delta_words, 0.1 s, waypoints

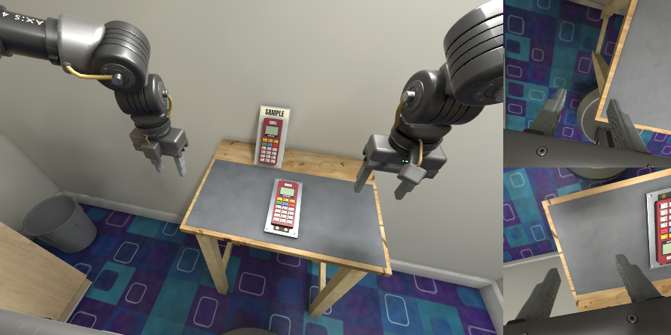R 262 375 286, 0 100 0, -98 0 22, 70. L -206 431 393, 0 100 0, 97 0 -22, 52. Base. Camera 541, 0 73 68, 100 0 0

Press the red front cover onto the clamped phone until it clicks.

done
